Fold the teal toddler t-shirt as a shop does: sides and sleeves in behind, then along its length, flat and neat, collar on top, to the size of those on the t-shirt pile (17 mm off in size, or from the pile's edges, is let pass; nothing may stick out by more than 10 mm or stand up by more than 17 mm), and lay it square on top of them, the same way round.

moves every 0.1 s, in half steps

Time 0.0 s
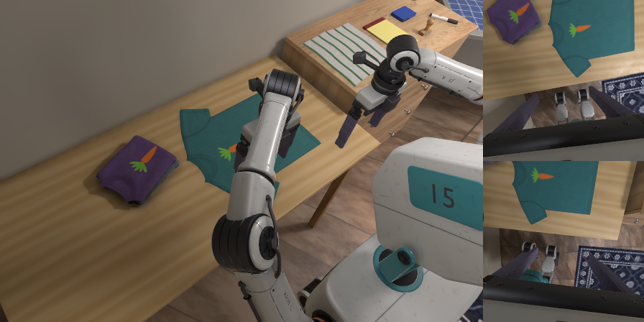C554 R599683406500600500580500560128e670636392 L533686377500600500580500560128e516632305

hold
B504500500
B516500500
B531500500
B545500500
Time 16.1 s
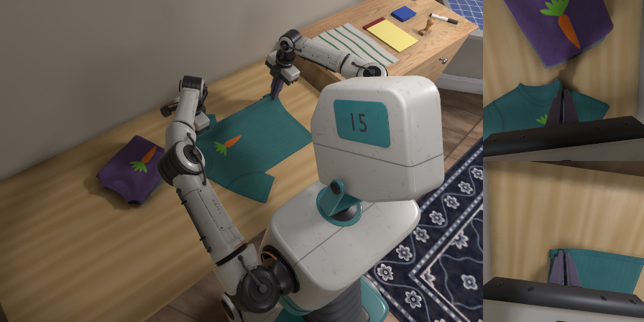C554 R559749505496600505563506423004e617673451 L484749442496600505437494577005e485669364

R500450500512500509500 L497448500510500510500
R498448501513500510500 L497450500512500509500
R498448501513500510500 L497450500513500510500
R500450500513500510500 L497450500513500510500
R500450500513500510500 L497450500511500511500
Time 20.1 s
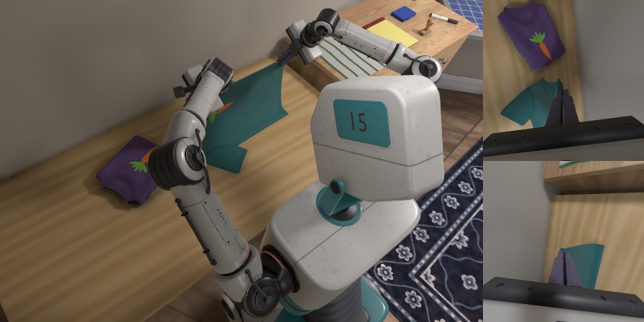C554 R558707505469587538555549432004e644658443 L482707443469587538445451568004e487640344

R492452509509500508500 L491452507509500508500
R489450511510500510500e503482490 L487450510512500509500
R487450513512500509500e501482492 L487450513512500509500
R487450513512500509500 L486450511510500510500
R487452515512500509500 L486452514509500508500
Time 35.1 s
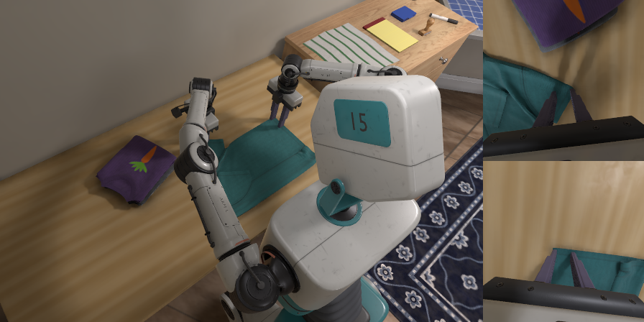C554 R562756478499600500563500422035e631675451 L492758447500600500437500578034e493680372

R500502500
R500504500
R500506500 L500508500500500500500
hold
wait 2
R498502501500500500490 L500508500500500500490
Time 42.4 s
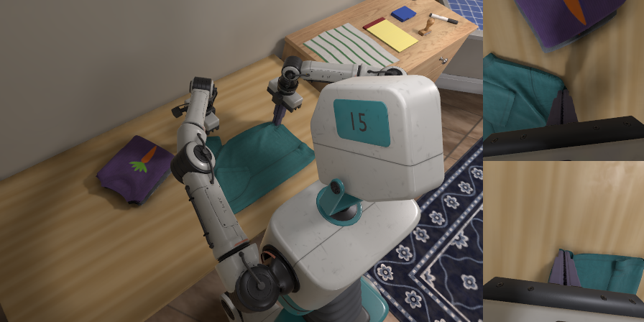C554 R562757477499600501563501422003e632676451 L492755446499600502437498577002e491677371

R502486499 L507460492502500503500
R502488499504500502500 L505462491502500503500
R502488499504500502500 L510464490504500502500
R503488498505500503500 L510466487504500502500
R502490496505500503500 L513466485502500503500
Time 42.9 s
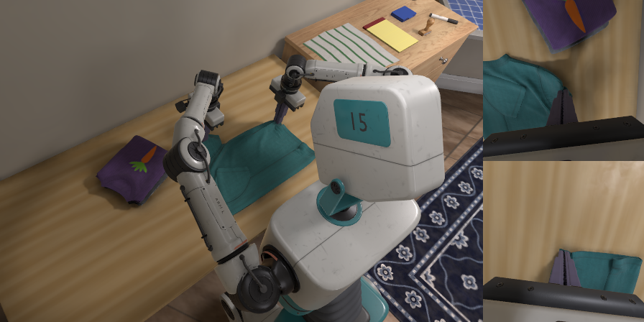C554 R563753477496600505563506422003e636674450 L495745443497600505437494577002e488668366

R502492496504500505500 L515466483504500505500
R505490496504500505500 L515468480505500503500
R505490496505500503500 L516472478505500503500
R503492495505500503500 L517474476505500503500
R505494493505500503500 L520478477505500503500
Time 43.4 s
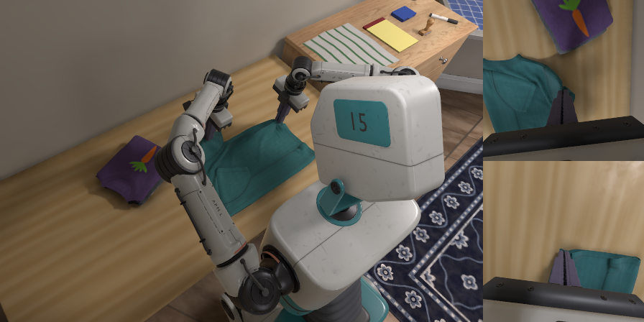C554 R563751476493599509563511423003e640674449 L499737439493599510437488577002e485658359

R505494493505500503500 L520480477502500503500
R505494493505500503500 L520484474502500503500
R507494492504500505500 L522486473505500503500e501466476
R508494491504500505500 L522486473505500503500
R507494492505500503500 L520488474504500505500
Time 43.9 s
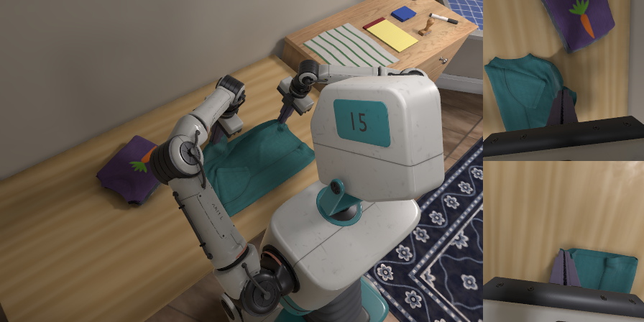C554 R565749474489598514562518423003e646674448 L505732431489598515438482576002e485650353

R505496493505500503500 L519492475502500503500
R505498493 L515496480504500502500
R503500495501500502500 L512498486
L507500492
hold
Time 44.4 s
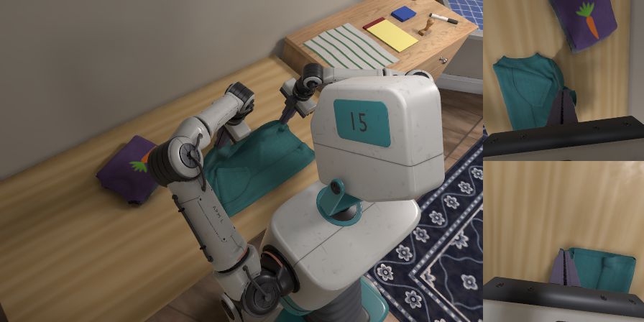C554 R566749472487598516561521424003e649674447 L509730426487598517438478576002e485646350

hold
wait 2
L500500500
R502500499 L500500500501500502500
R502500499501500502500
hold
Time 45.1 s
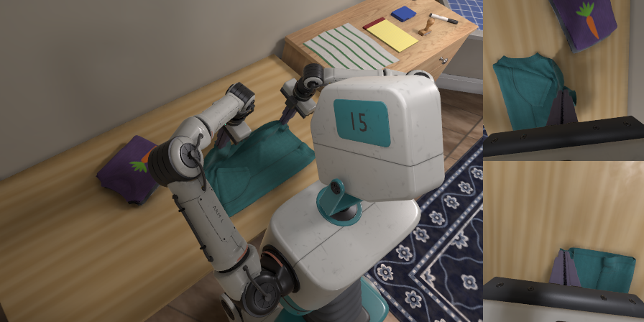C554 R567749472486598516561521424003e649674447 L509730426486598518438478576002e485646350

hold
hold
R502500499504500502500 L507500492502500503500
R505500496508500504500 L513500485507500505500
R507498492511500507500 L517502476509500508500
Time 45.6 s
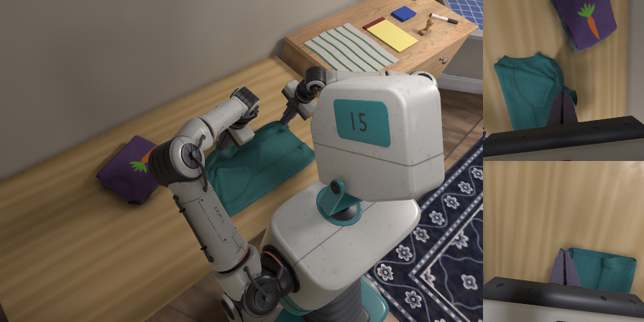C554 R567749472484597520561526425003e651674446 L511730424484596521439474575002e485644348

R507496492512498509500 L521504471512500509500
R507498492513498510500 L525508470513500510500
R507498492513500510500 L523510471511500511500
R507498492513500510500 L522512473510500510500
R505498491513500510500 L520512474512500509500
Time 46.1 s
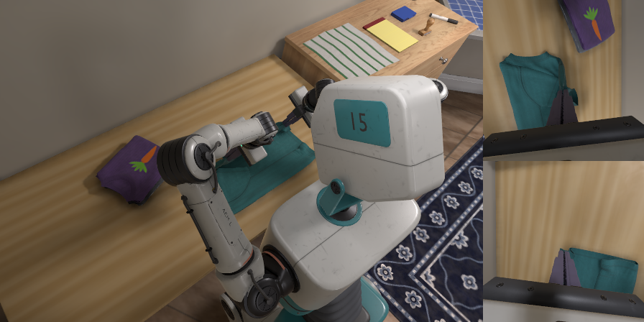C554 R569748469475591532558540429003e660678443 L517733416475591531442460571002e490637344

R505500491510500510500 L520516474512500509500
R507502492509500508500 L519520475509500508500e540478502
R507506492509500508500 L518524478508500507500e542482505
R507508492509500508500 L518528478509500508500e540488512
R505510493511500507500 L518530478509500508500e541494516
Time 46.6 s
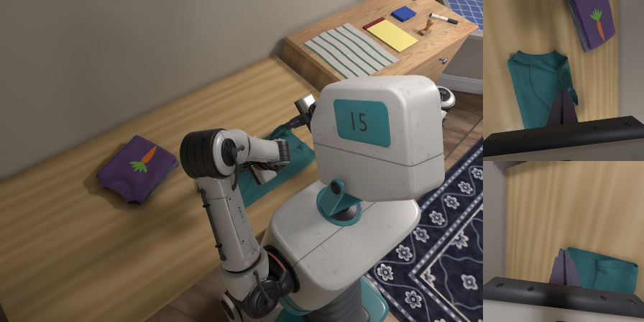C554 R571749467468586540554551434003e667682440 L522739410467586540446449567002e500632345

R505508493511500507500 L517530479508500507500
R505508493508500507500 L515532480507500505500
R505510493504500505500 L516532482507500505500
R503512495502500503500 L515530483
R503510495504500502500 L512528486504500502500
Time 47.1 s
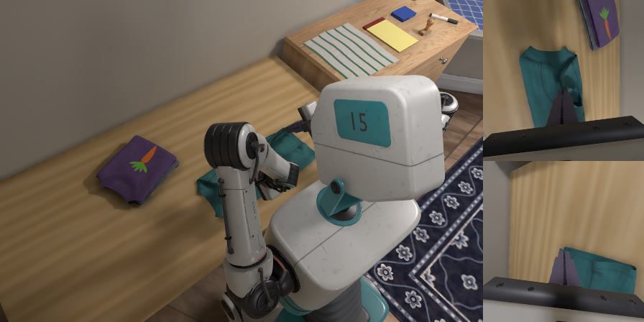C554 R572752466464582545552558437003e670685438 L526748405464582545448443564002e510633351

R502508496 L507524489
R502506499501500502500 L507516492
R500504500 L503508495
hold
L500500500
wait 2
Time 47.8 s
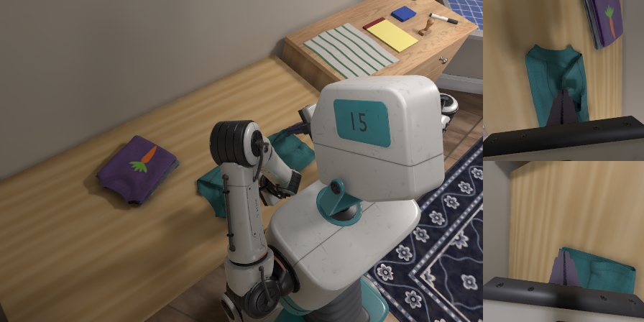C554 R572753465463581546551559437003e671686437 L527751404463581545449442563002e513635354

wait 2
L500500500501500502500
hold
R502502499 L502502499500500500500
R505504496499500498500 L502506499496500498500
R505506493496500498500 L503508498
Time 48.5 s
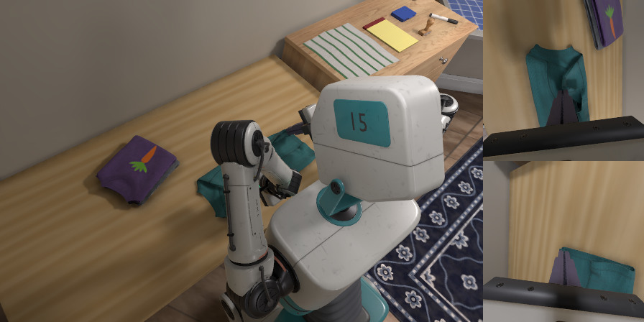C554 R573753465463581545552558437003e671686437 L527751403463582545449442563002e513635354

R503506495495500497500 L502508496498500497500
R503504498
L500502500
hold
R500500500
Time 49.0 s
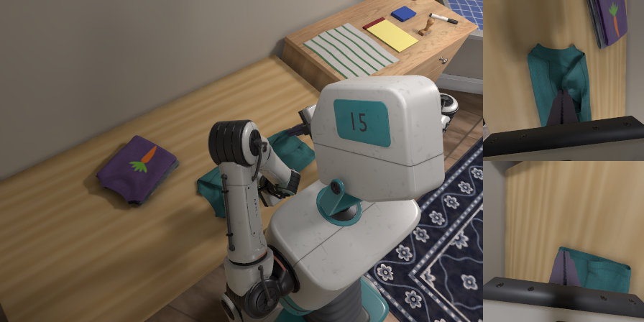C554 R573754464465583543552556436003e671686437 L528752403465583544448444564002e512635355

R500500500500500500519 L500500500500500500520
R502498499 L500498497497500500500
R502496496499500498500 L503496495496500498500
R503494495496500498500 L503494495498500497500
R503494495495500497500 L503494495498498497500
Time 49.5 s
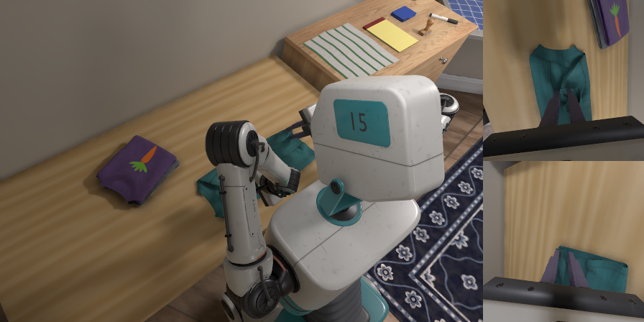C554 R574753463466584542553554435022e671686437 L528752402466584542447446565022e511635354

R503496498 L505496496496498498500
L502498499
R502500499
hold
R500500500
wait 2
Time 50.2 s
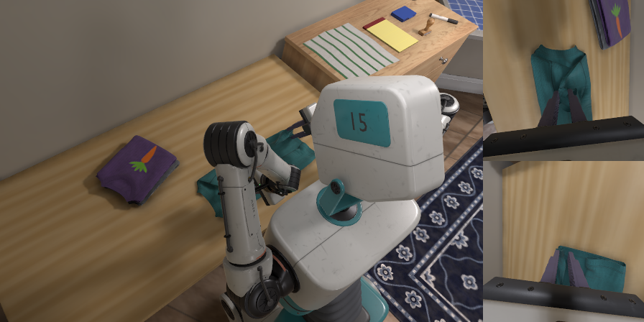C554 R574753463466585541553553434022e671685437 L529751402466585540446447566022e510635353

hold
R505490491495500497518 L507488492496502495518
R512478483491500492500e499484498 L513476485491502492500e480486475
R517466479489500489500e497478500 L517466479487500490500
R520462480483502485500e492474503 L517460479485500487500
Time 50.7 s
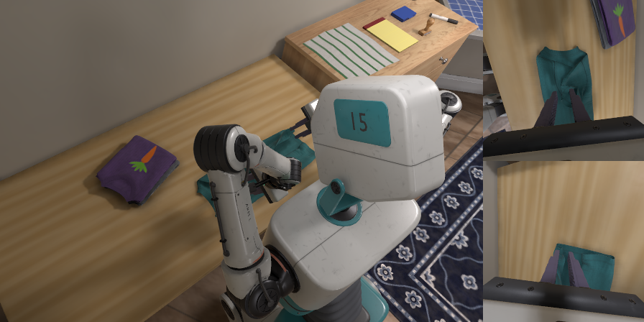C554 R576748460471588536556547431022e671683437 L531747399470589536444454569031e506632349

R516462488480500485500 L508456484482500484500
R512460496479500483500 L497456487479500483500
R514462502479500483500 L492456486479500483500
R517462505479500483500 L485458484479500483500
R521462507479500483500 L476458483479500483500
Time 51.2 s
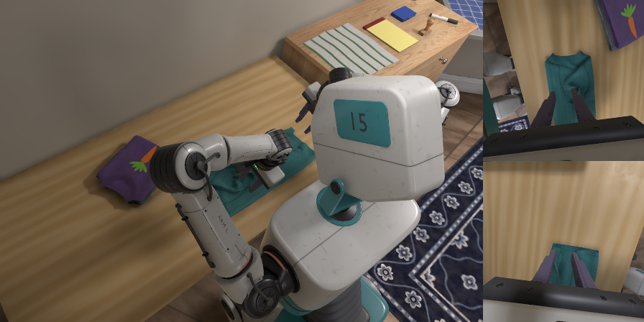C554 R581738459485597518561524425040e666676439 L530734395486597519439476575040e488635339

R525464509479500483500 L470458481479500483500
R526468510482500484500 L465460482480500485500
R524470511485500487500 L465466484483500488500
R519478511487500490500 L470474491487500493500
R513486507491500492500 L478482494491500495500
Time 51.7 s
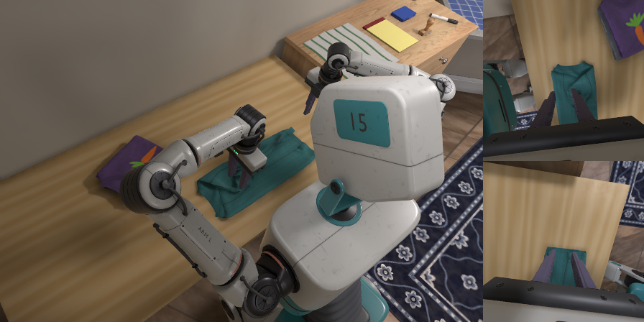C554 R587729461498600501563502423040e661671441 L521724390499600502437498578040e476641332

R508494504 L488490497495500497500
R501498502
hold
R500500500
R498500501500500500460 L498502501500500500460
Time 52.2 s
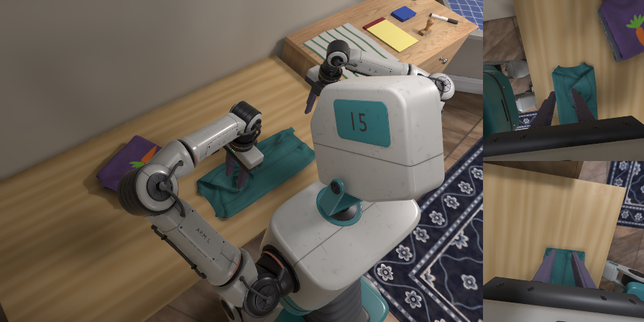C554 R588728462500600500563500423040e660671441 L520723390501600500437500578040e475642331

R489504506 L495506514500496500500
R476510511 L491512527500490500500e511498517
R464518516 L487520538498484501500e514502527
R455524517 L484526548501480502500e512510534
R455526517500500500500 L484532548501478502500e510514535
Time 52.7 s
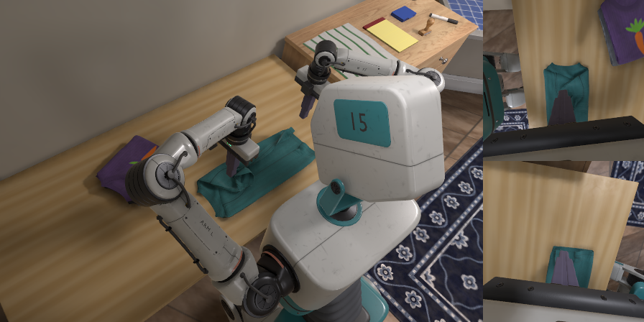C554 R579732465500600500563500423000e652669444 L517728399500600500427500569000e477643337

R458526515 L486534547500478500500e512514534
R461528512e463494511 L489536544500478500500e512516534
R463532511 L491536540501480502500
R468532508 L493538536501484502500
R472534507 L494542535500486500500
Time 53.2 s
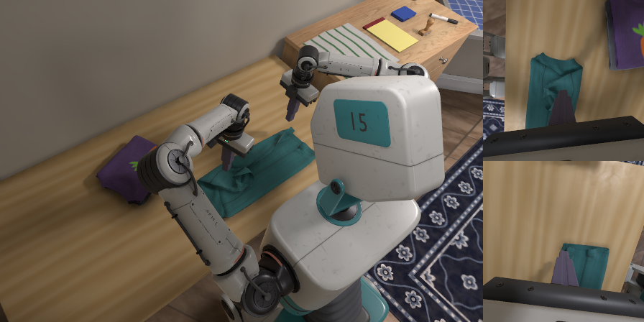C554 R570740468501600500563499423000e642669448 L514737409500600499417500555000e480648347

R474536505 L496546534
R476540501 L498550530503498500500
R484540500 L502548519
R494538499 L505542509
R502532496 L506532501
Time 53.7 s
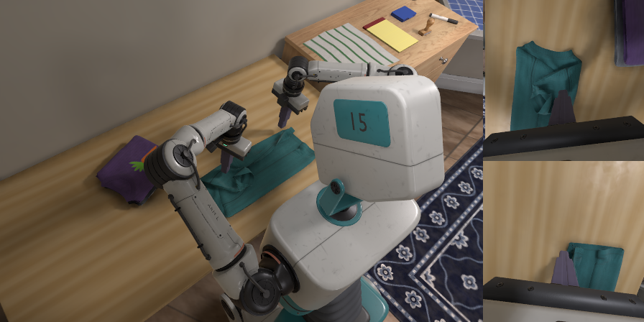C554 R565751468500600500563500422000e637672450 L514751415500600500415500552000e481655354

R503526495 L505522496
R502514496 L503512498
hold
L502500499
hold
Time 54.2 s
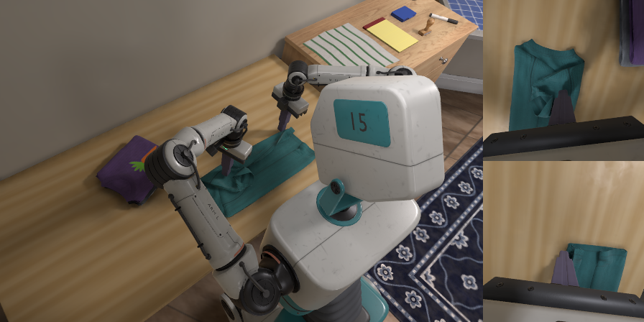C554 R566754468500600500563500422000e637674450 L515753415500600500415500552000e481656355

hold
hold
hold
R500498503
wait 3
R502502496 L503500498
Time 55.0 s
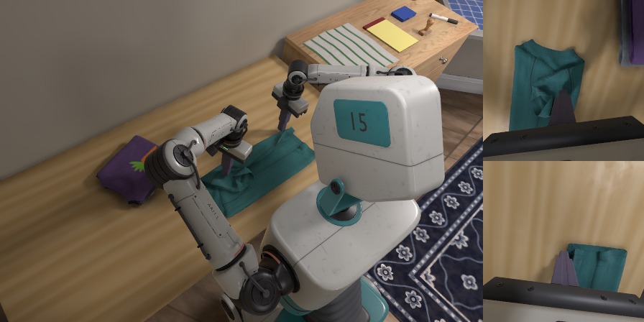C554 R566754468500600500563500422000e637674450 L515753415500600500415500552000e481656355

R505502493 L511500494
R508500491 L515500490
R510500487 L520500487
R510502484 L522500486
R510502487 L520500487
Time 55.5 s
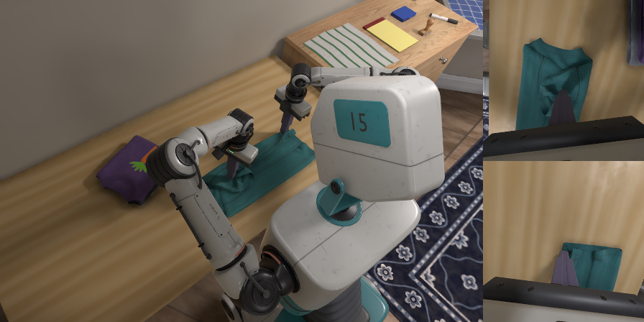C554 R568754465500600500563500423000e640674450 L520753412499600500415500552000e482655355

R509500488 L521500488499498498500
R509500488 L521500488e511490501
R509502488e508494497 L522502486
R510502490 L520502487
R509500488 L521502488
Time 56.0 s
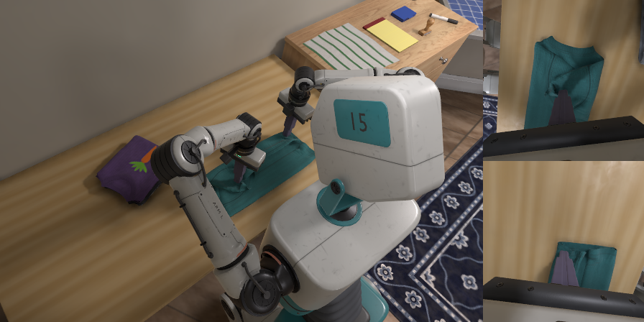C554 R570754462500600500563500423000e643673449 L526753408500600500414500552000e485652355

R510502490 L521502488
R510502490 L520500487
R509502488 L520500487
R509500488 L521500488
R509500488 L521500488
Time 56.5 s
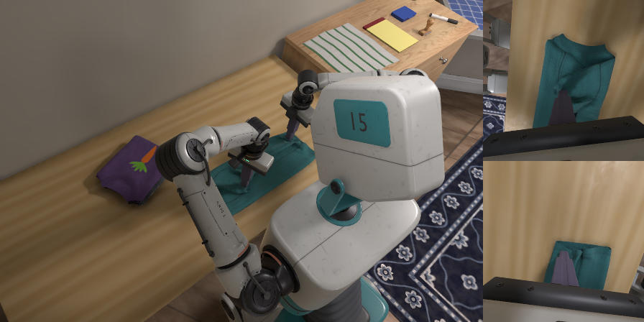C554 R572755459500600500563500423000e646674448 L531753405500600500414500552000e487651356

R510500490 L523500487
R510500487 L523500487
R510500487 L520500487
R510500487 L520500487
R509500488 L519500488
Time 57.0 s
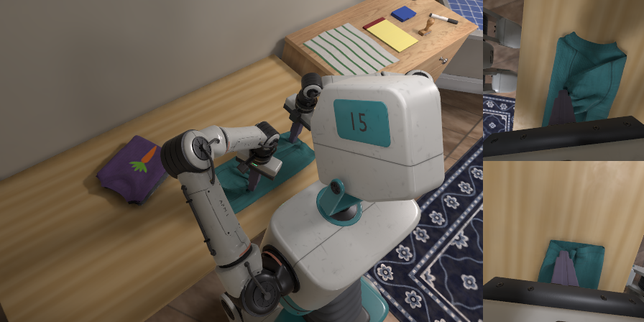C554 R575755455500600500563500422000e649674447 L537753402500600500414500552000e490649356

R509500488 L517500489
R507500492 L514500492
R506500495 L509500495
L505500496
L502500499
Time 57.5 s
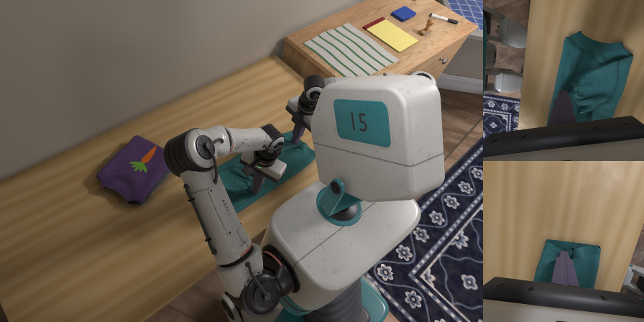C554 R577755454500600500563500422000e651675447 L540753400500600500414500552000e491648357

hold
hold
R497500502 L499492498500504500500
R494500505 L496480498500510500500
R492500509 L493470498500514500500
R490502510 L493466498501516502500
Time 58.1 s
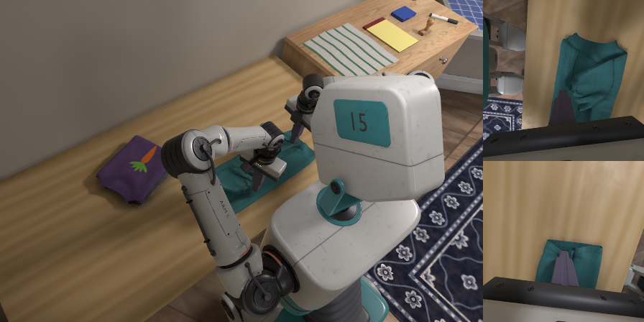C554 R576755455500600500563500422000e650675447 L539750400500600500418500557000e490647355

R490502510 L493464498500518500500
R492500509 L489464496500518500500
R493498511 L486464498500516500500
R495500509 L486464501500514500500
R493500508 L484464505500514500500
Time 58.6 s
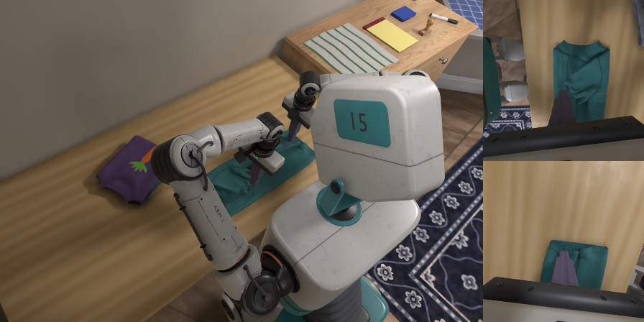C554 R574755457500600500563500422000e647674448 L536740399500600501428500569000e486646350

R493500508 L481466505498514501500e490492485
L481470505500514500500e492494486
R497500502 L482474504500512500500e490498487
R497500502 L484480505500510500500e493500491
L488486504500506500500
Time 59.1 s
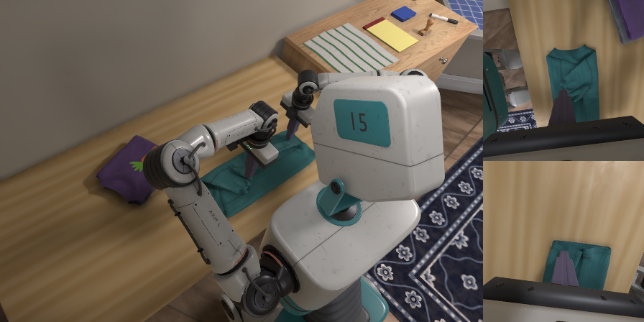C554 R572755459500600500563500423000e646674448 L531732401500600500437500577000e483645346

L494492502
L500496500500502500500
L500500500
hold
hold
hold
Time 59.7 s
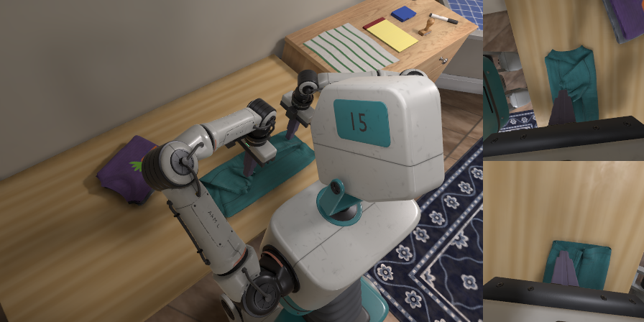C554 R572755459500600500563500422000e646674448 L530731401500600500438500579000e483645346

R496500508 L491486492500504500500
R491500515 L479472483498512501500
R490496513 L467460475498520501500
R490494510500496500500 L459454471500526500500
R493486508500488500500e492488499 L453452469500530500500
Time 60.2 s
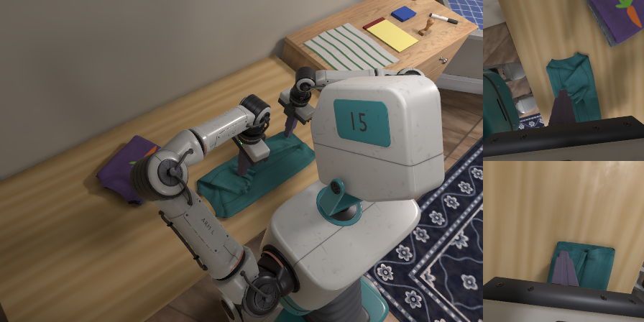C554 R571754462500600500564500423000e644674449 L524723396500600500449500586000e477644338

R497478502500484500500 L450456468498532501500
R500474500500482500500 L450462468498532501500
R500474500500480500500 L449466471500532500500
R500478500500476500500 L451470473502530503500e477504454
R500482497500470500500 L453472473502526506500
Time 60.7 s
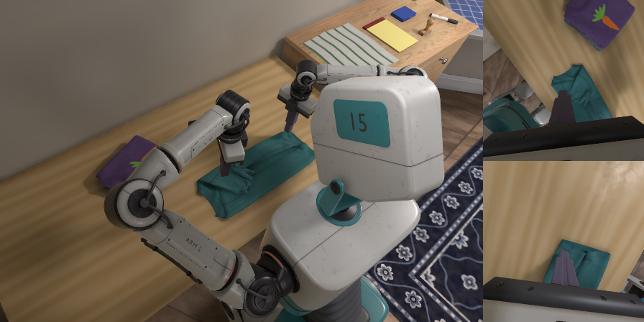C554 R570748462500600500575500434000e644672448 L512713388500600501475499597000e468646324

R505486493500468500500 L456472473503524508500
R505486491500468500500 L456472476505524506500
R505486491500468500500 L456474476506524508500
R507486489500466500500 L456476476505524509500
R507490487499466498500 L459478477503524508500
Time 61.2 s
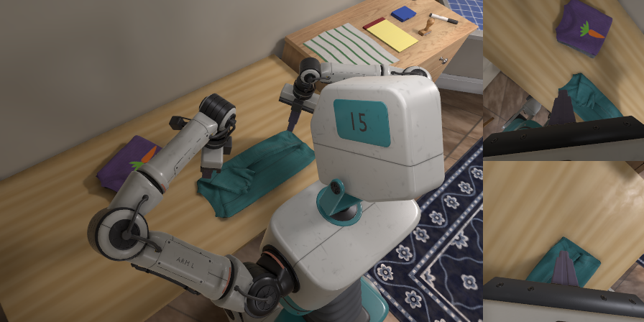C554 R571744460500600500592500460000e646671447 L499706381494600507498493600000e464649312

R507490487500468500500 L460480478505524506500e489510457
R507494487502468499500 L460484478505524506500
R509496488502468499500 L461486480505524509500
R507498489499466498500 L461490482505522509500
R506498488497466500500e508498497 L462492484505522506500
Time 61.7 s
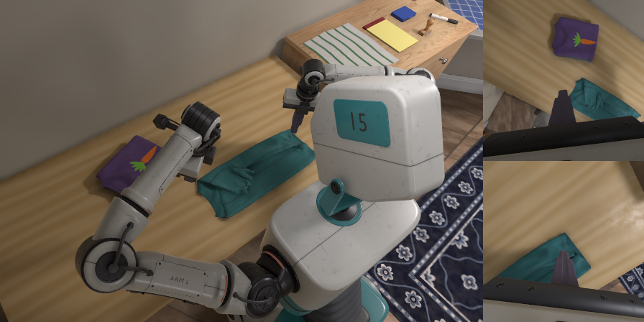C554 R573742457500600501600500491000e648672447 L488701375490599513522489597000e460653301

R506500488500468500500e508496497 L463494486505522506500
R507500489500468500500 L465496484505524506500
R507500489500468500500 L463496486505524506500
R505502491500468500500 L463496486505522506500
R504502489500466500500 L465496487505522506500
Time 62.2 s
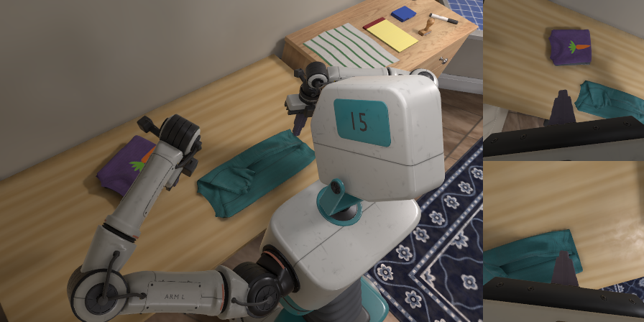C554 R575742453500600500597500525000e650672446 L477699371488597522545486588000e457660291

R506502488500466500500 L467496490506522508500
R507502489500468500500 L465496492505522509500
R507502489499468498500 L465496492503522508500
R505504491499470498500 L469498493505520506500
R505504491500474500500 L473500495504518505500
